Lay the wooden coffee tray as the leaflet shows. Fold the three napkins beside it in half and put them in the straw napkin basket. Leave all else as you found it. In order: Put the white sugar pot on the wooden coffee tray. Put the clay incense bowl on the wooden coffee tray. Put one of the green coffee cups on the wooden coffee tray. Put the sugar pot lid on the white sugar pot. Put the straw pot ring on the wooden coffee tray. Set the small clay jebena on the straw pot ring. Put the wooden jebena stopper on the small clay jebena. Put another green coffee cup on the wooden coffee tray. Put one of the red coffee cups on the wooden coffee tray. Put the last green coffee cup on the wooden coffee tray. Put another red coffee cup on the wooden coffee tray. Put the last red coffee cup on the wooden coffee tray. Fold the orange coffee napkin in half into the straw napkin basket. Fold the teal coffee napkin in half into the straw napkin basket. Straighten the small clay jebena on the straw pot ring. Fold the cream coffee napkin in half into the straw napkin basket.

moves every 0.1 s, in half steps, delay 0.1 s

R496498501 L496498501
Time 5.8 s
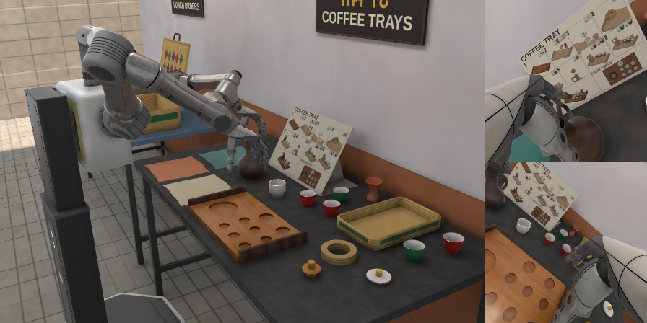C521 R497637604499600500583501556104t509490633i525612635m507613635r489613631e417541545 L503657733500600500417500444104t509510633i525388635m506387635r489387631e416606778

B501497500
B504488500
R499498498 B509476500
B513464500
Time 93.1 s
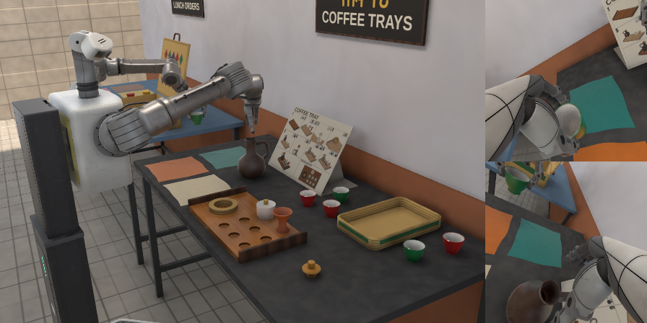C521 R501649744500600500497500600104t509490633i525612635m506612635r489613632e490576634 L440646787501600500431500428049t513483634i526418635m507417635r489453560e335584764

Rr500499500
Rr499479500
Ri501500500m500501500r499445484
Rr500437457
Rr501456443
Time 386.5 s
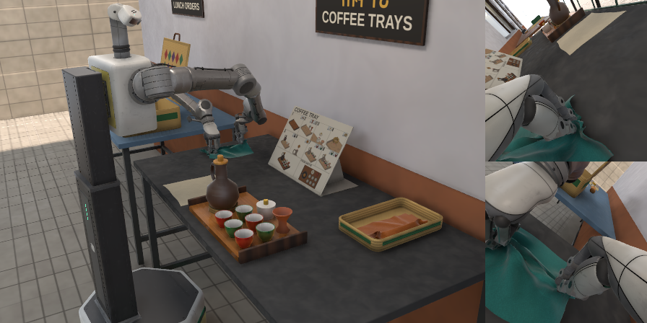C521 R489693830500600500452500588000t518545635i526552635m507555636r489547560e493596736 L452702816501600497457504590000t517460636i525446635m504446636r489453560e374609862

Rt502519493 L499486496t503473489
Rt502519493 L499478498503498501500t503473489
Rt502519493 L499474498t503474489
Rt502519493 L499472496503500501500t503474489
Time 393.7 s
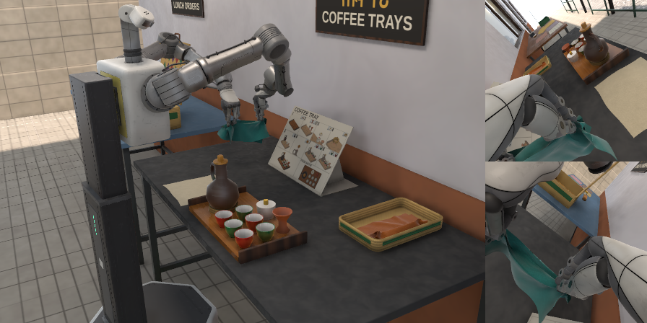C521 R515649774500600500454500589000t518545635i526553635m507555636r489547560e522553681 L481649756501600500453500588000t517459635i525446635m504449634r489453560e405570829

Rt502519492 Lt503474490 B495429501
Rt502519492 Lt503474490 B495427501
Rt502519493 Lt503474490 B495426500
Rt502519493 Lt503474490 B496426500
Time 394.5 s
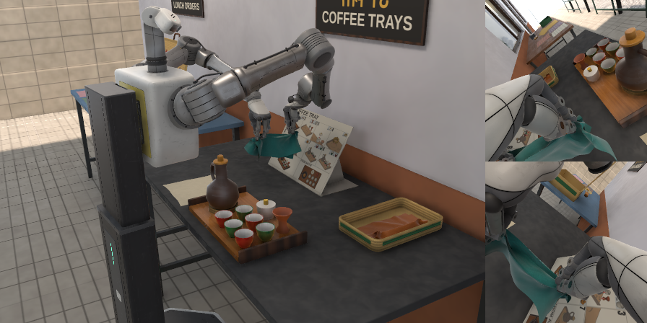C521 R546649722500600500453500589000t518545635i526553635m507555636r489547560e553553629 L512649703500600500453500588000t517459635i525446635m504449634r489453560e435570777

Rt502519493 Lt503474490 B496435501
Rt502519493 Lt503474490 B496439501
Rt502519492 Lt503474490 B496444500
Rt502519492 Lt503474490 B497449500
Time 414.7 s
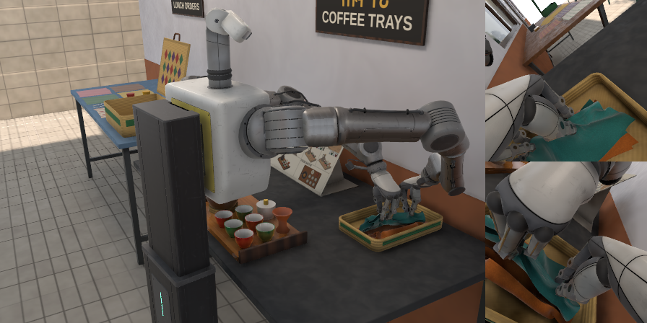C521 R636691621500600500455500589000t517539635i527553635m508555636r489547560e618590537 L612690609500600500454500589000t517461636i527447636m509446637r489453560e534606672

R496494501t502520493 Lt503479493
Rt502520493 Lt503479493
Rt502520493 Lt503479493
Rt502520493 Lt503479493
Rt502520493 Lt503479493
Rt502520493 Lt503479493
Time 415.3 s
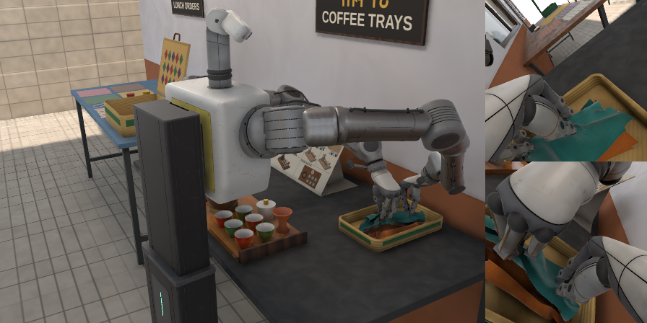C521 R636690621500600500455500589000t517539635i527553635m508555636r489547560e619589536 L612689610500600500454500589000t517461636i527447636m509446637r489453560e534606673

R496492501t502520493 L496492501t503479493
R496484501t502520493 L496484501t503479493
R495474504t502520493 L495474504t503479493
R494466506t502520493 L494466506t503479493
R494460506t502520493 L492460509t503479493
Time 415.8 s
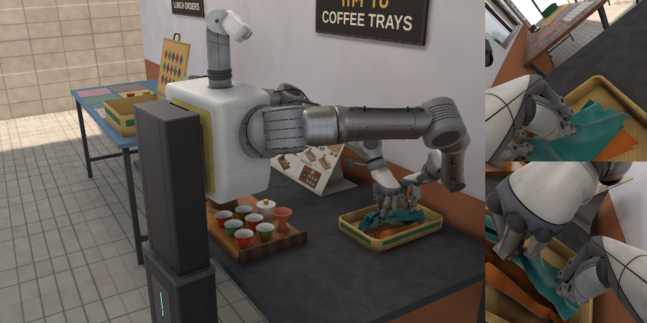C521 R635688621500600500455500589000t517539635i527553635m508555636r489547560e619587536 L612687610500600500454500589000t517461636i527447636m509446637r489453560e534604673

R494458506500498500500t502520493 L492458509t503479493
R494456506t502520493 L494456506t503479493
R494456508t502520493 L494456506499500503500t503479493
R494456508t502520493 L492456507t503479493
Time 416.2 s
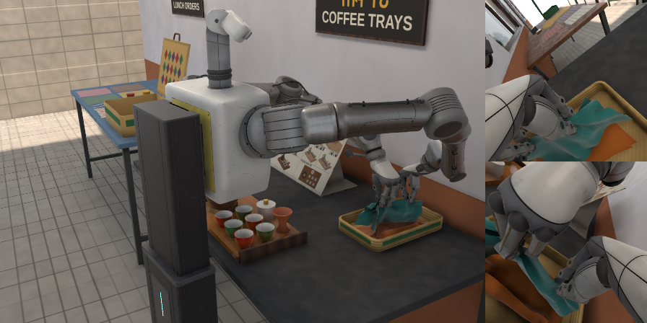C521 R634679623500600500454500589000t517539635i527553635m508555636r489547560e619581536 L611678612500600500454500589000t517461636i527447636m509446637r489453560e533597676

R492456509t502520493 L492456509t503479493
R494460506t502520493 L492462509t503479493
R494466506t502520493 L493468504t503479493
R495476504t502520493 L495474504t503479493
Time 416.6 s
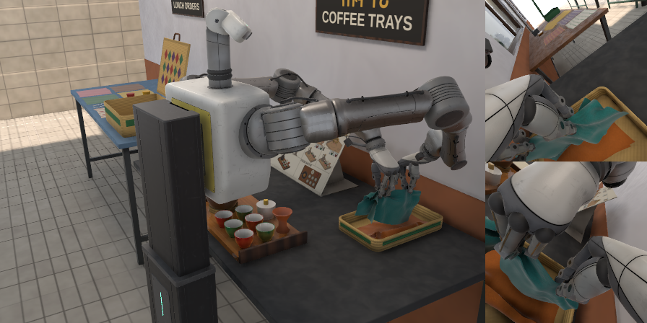C521 R634671624500600500454500589000t517539635i527553635m508555636r489547560e618574536 L610670613499600500454500589000t517461636i527447636m509446637r489453560e532591679

R495482504t502520493 L497480503t503479493
R496490501t502520493 Lt503479493
Rt502520493 Lt503479493
Rt502520493 Lt503479493
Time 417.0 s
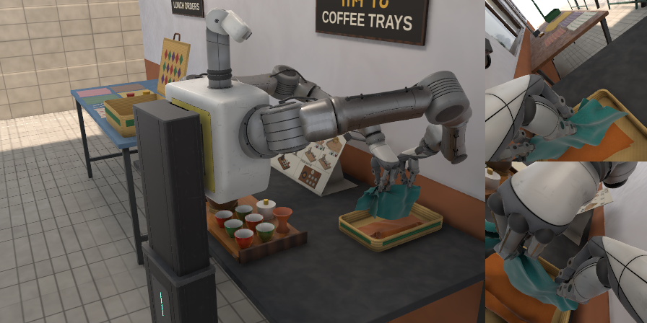C521 R633667625500600500454500589000t517539635i527553635m508555636r489547560e618572536 L610666614499600500454500589000t517461636i527447636m509446637r489453560e532589680

Rt502520493 Lt503479493
Rt502520493 Lt503479493
Rt502520493 Lt503479493
Rt502520493 Lt503479493
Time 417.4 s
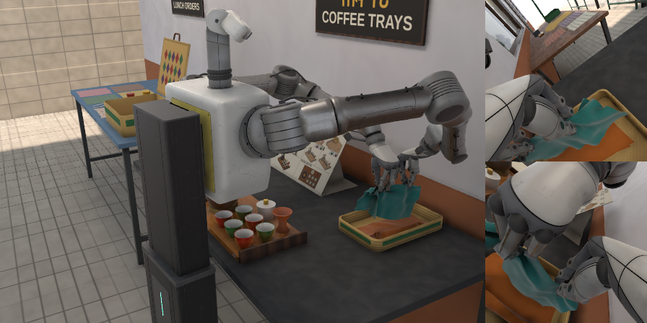C521 R633667625500600500454500589000t517539635i527553635m508555636r489547560e618572536 L610666614499600500454500589000t517461636i527447636m509446637r489453560e532589680

Rt502520493 Lt503479493
Rt502520493 Lt503479493
Rt502520493 Lt503479493
R496492501t502520493 L494492502t503479493
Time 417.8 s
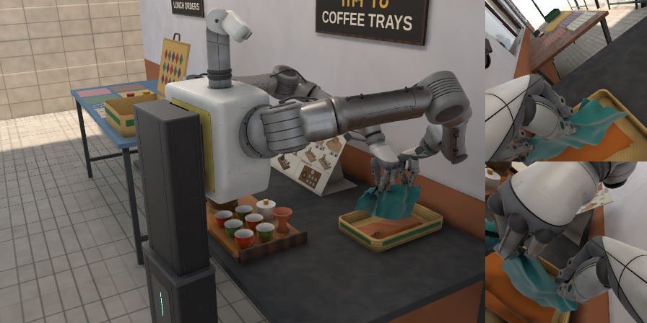C521 R633667625500600500454500589000t517539635i527553635m508555636r489547560e618572536 L610666614499600499454500589000t517461636i527447636m509446637r489453560e532589680

R492480503t502520493 L491480503t503479493
R487464506t502520493 L487464506t503479493
R484450510t502520493e491464511 L484450510502500499500t503479493
R480438511t502520493 L481438513t503479493
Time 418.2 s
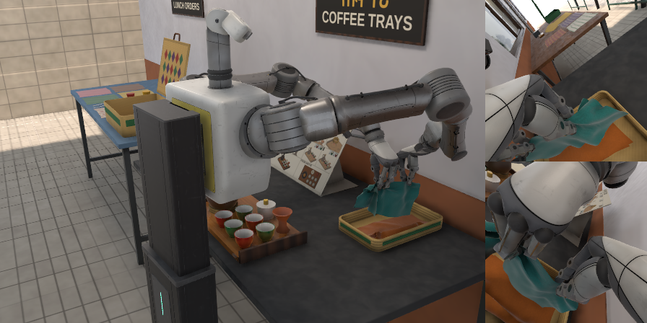C521 R633664626500600500454500589000t517539635i527553635m508555636r489547560e618569536 L609663614499600500454500589000t517461636i527447636m509446637r489453560e531586681

R479428513t502520493 L477428514t503479493
R478424516t502520493 L478424516t503479493
R478424516t502520493 L478424516t503479493
R478424516t502520493 L478424516t503479493
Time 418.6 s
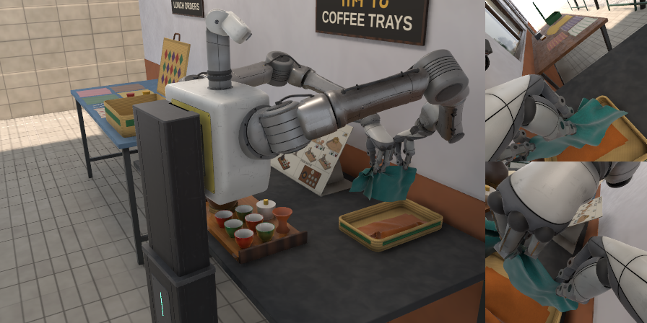C521 R629650628500600500454500589000t517539635i527553635m508555636r489547560e615558536 L605649617500600500454500589000t517461636i527447636m509446637r489453560e526576685

R477424514t502520493 L477424514t503479493
R479428513t502520493 L477428514500500500500t503479493
R482438510t502520493e491478505 L481438513t503479493
R484450510t502520493e496490501 L484452510t503479493
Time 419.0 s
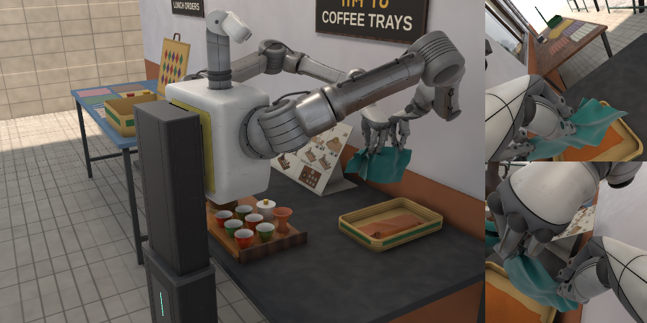C521 R625634632500600500454500589000t517539635i527553635m508555636r489547560e612547537 L601633620500600500454500589000t517461636i527447636m509446637r489453560e521565688

R490464508t502520493 L489464506t503479493
R493476504t502520493 L493476504t503479493
Rt502520493 L494488502t503479493
Rt502520493 Lt503479493
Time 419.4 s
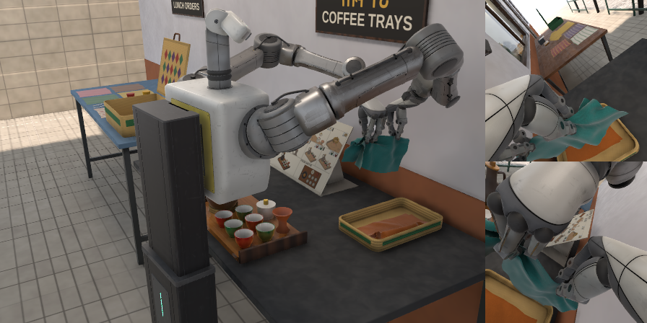C521 R623626633500600500454500589000t517539635i527553635m508555636r489547560e610544536 L599625622500600500454500589000t517461636i527447636m509446637r489453560e518561689

Rt502520493 Lt503479493
Rt502520493 Lt503479493
Rt502520493 Lt503479493
Rt502520493 Lt503479493
Rt502520493 L497500499t503479493
Rt502520493 Lt503479493
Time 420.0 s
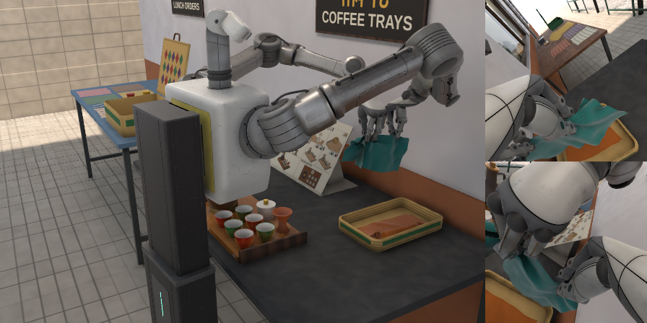C521 R623626633500600500454500589000t517539635i527553635m508555636r489547560e610544536 L599625622500600500454500589000t517461636i527447636m509446637r489453560e518561690

Rt502520493 Lt503479493
Rt502520493 Lt503479493
Rt502520493 Lt503479493
Rt502520493 Lt503479493m497510495
Rt502520493 Lt501487496i498501499m498502497r500501502
Rt502520493 Lt499505498i501486501m499486499r500503507
Rt502520493 Lt497519498i499473500m500474499r500501508
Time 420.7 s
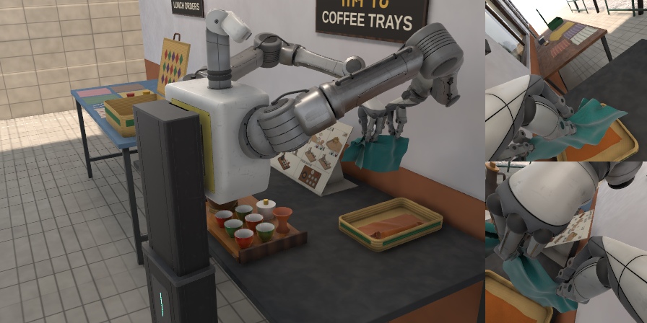C521 R623626633500600500454500589000t517539635i527553635m508555636r489547560e610544536 L599625622500600500454500589000t517460636i527446636m508445637r489453560e518561689

Rt502520493 Lt496524499i499474500m499478499r500502509
Rt502520493 Lt497518500i499482499m499483499
Rt502520493 L497498499t499507500i499494499
Rt502520493 Lm500497500
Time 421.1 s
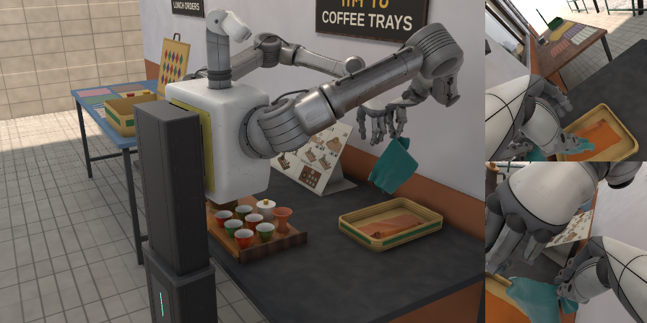C521 R623626633500600500454500589000t517539635i527553635m508555636r489547560e610544536 L599625622500600500454500589044t514480634i526419636m507420635r489456571e518561689

Rt502520493
Rt502520493
Rt502520493
Rt502520493
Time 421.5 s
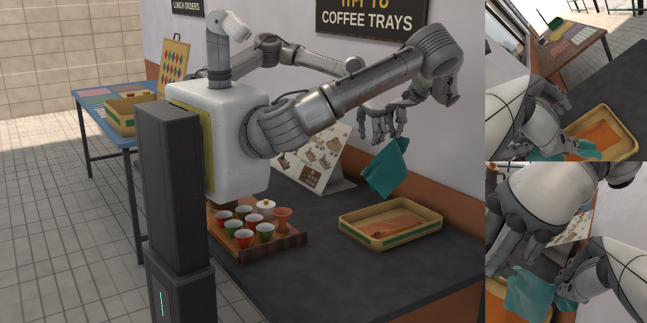C521 R623626633500600500454500589000t517539635i527553635m508555636r489547560e610544536 L599625622500600500454500589048t513482634i526418635m507417635r489456571e518561689

Rt502520493
Rt502520493
Rt502520493
Rt502520493
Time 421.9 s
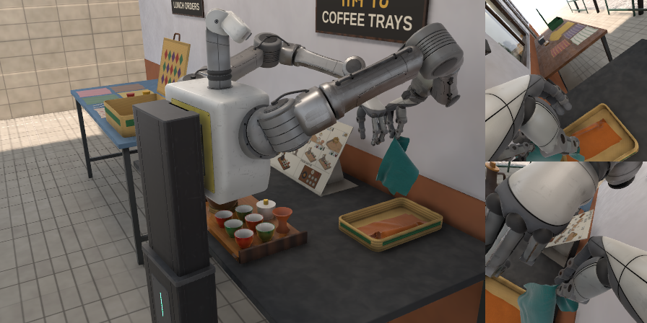C521 R623626633500600500454500589000t517539635i527553635m508555636r489547560e610544536 L599625622500600500454500589048t513482634i526418635m507417635r489456571e518561689

Rt502520493
Rt502520493
Rt502520493
Rt502520493
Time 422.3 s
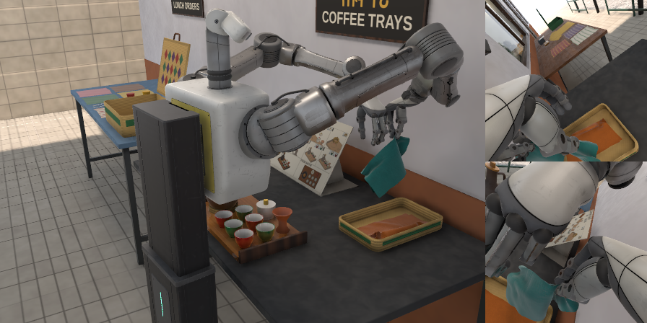C521 R623626633500600500454500589000t517539635i527553635m508555636r489547560e610544536 L599625622500600500454500589048t513482634i526418635m507417635r489456571e518561689

Rt502520493
Rt502520493
Rt502520493
Rt502520493
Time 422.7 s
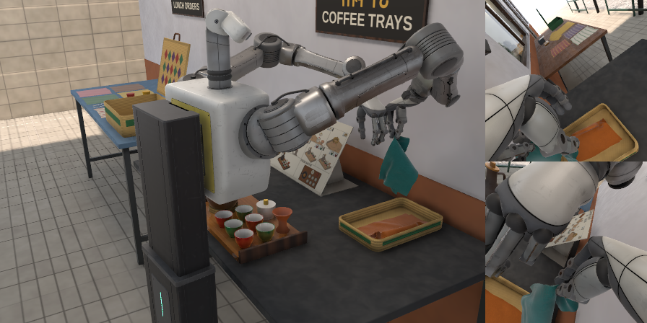C521 R623626633500600500454500589000t517539635i527553635m508555636r489547560e610544536 L599625622500600500454500589048t513482634i526418635m507417635r489456571e518561689

Rt502520493
Rt502520493
Rt502520493
Rt502520493
